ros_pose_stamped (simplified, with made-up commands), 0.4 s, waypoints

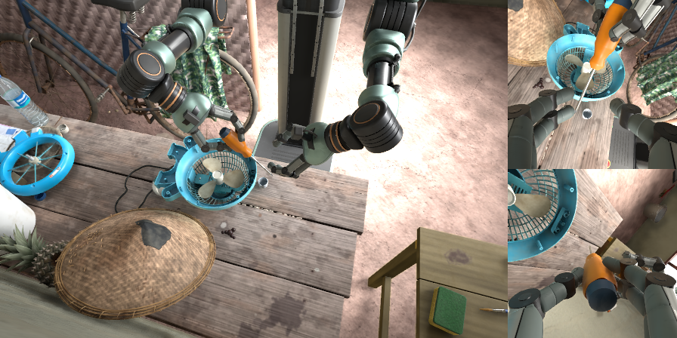R 487 -71 961, -3 68 -74, -64 55 53, 19, tips 0 -15 143, 12 19 146, -12 22 146. L 480 37 937, -2 -76 -65, -95 -19 25, 40, tips 0 29 145, 12 -28 146, -12 -28 146. Camera 856 131 1497, -49 -21 -85, -28 96 -7
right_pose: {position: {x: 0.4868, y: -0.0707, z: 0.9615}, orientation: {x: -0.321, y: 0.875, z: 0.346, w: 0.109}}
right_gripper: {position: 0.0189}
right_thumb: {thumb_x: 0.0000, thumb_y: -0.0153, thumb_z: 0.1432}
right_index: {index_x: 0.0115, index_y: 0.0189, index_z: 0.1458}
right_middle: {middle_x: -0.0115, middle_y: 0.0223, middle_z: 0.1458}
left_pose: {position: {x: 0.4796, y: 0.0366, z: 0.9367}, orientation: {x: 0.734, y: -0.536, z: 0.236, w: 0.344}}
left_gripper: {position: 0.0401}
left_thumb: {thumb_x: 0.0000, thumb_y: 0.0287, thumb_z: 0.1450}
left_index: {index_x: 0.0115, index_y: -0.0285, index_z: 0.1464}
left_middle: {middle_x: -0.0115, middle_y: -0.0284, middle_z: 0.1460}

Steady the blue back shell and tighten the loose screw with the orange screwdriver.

right_pose: {position: {x: 0.4912, y: -0.0238, z: 0.9540}, orientation: {x: -0.365, y: 0.844, z: 0.375, w: 0.121}}
right_gripper: {position: 0.0038}
right_thumb: {thumb_x: 0.0000, thumb_y: 0.0126, thumb_z: 0.1284}
right_index: {index_x: 0.0115, index_y: -0.0054, index_z: 0.1356}
right_middle: {middle_x: -0.0115, middle_y: -0.0034, middle_z: 0.1361}
left_pose: {position: {x: 0.4895, y: 0.0316, z: 0.9428}, orientation: {x: 0.658, y: -0.649, z: 0.269, w: 0.272}}
left_thumb: {thumb_x: 0.0000, thumb_y: 0.0289, thumb_z: 0.1450}
left_index: {index_x: 0.0115, index_y: -0.0286, index_z: 0.1464}
left_middle: {middle_x: -0.0115, middle_y: -0.0285, middle_z: 0.1460}
